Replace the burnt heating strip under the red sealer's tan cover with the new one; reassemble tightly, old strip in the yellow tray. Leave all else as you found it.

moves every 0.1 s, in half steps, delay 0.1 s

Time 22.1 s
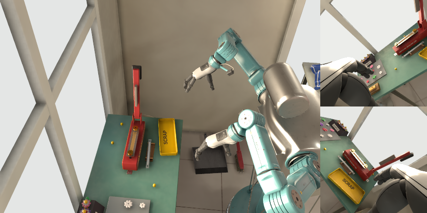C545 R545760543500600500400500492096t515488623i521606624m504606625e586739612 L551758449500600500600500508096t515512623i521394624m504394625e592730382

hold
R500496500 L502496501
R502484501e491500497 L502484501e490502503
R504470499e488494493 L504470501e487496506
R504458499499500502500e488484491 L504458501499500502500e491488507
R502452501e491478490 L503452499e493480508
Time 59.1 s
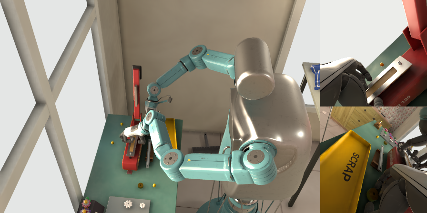C545 R488832542500600500473500404021t516522606i517572608m506543574e550750591 L468816509498600500599502490027t516482607i516423608m506456574e514758436

hold
Lt501495500i501505500
hold
Li501505500
Li500505500
Li500505500
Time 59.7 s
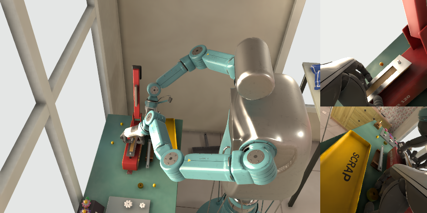C545 R488832542500600500473500404021t516522606i517572608m506543574e550750591 L468816509498600500599503490021t517479607i517428608m506456574e515758436

Lt499502500i500501499
Lt500499499i501503498m500500498
Lt500495498i501505497m500500497
Lt500493498i501507497
Lt500492498i501508498m500500497
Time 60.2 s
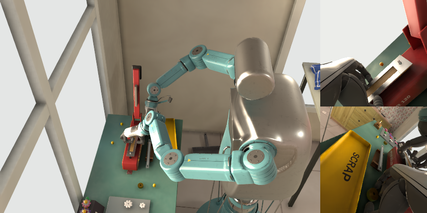C545 R488832542500600500473500404021t516522606i517572608m506543574e550750591 L468816509498600500599502490019t517478606i517431607m506456572e515758436

Li501508498m500500497
Lm500500497
Lt501493498m500500497
Li501508497m500500497
hold
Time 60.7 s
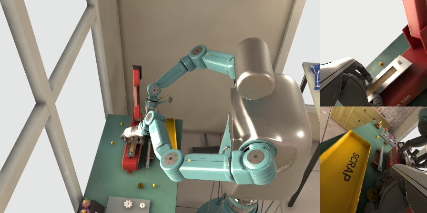C545 R488832542500600500473500404021t516522606i517572608m506543574e550750591 L468816509498600500599503490018t517477606i517431608m506456568e515758436

L501498498m500500497
L501492498
L500486500
L500482500m500499498
L500482500
L500480500
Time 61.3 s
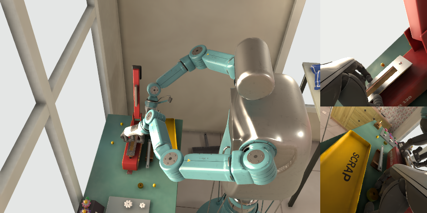C545 R488832542500600500473500404021t516522606i517572608m506543574e550750591 L468814508497600500599503490018t517477606i517431608m506456564e514757435

L500480500
L500486500
hold
hold
hold
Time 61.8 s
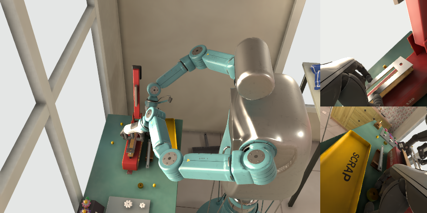C545 R488832542500600500473500404021t516522606i517572608m506543574e550750591 L468810508497600500599503490018t517477606i517431608m506455563e513756435

R500486500500502500500 L498492495500508500500
R501472498500508500500i500499500 L494484487500516500500
R503462492500518500500t500503500i500497499m500500499 L486482467501526498500
R505458485499528502500t500501500i500499500m500500501 L480486450503532499500e479486422
R508456477499534502500 L474490437503536497500e480484410
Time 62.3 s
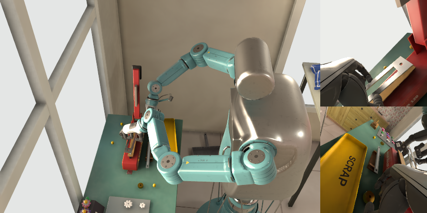C545 R489827542500600500467500406021t516522606i517572608m506543574e551747593 L467808505498600500598502479018t517477606i517431608m506455563e511755429

R513458471499536502500m500500501e512456519 L472492430503538497500
R514460467499538502500e506456513 L469498427501540496500
R514460462497538501500e504468508 L469498427501538498500
R512466462497538501500e504486506 L469500427503538499500
R505472463497538501500e500502500 L471502428503540497500
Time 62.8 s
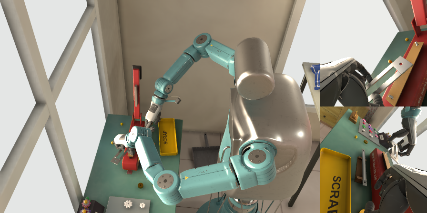C545 R492816534497600500439498421020t516523606i517571608m506543575e554737597 L460807488500600502585501448018t517477606i517431608m506455563e508751406

R494474464497538503500 L471506432501540496500
R485478465497538503500 L473512439501538498500
R478484467499538502500 L477520447503538499500
R471488468499538502500 L480530455503538499500
R466490471499538504500 L485542465503540499500
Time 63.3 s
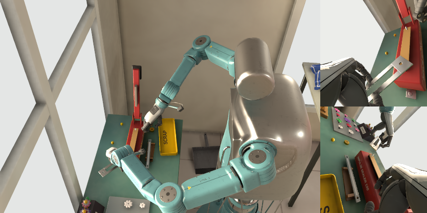C545 R490810525496600499416496446020t516523606i517571608m506543575e552741595 L453809471503600504563501422018t517477606i517431608m506455563e510749395

R462494471499538504500 L488550474501540498500
R457496472497538503500 L493558485501540498500
R453498470497536501500 L495562490501538498500
R453502472499536502500e454516449 L498554495500530500500
R453502472499536502500e454514445 L501538498500520500500
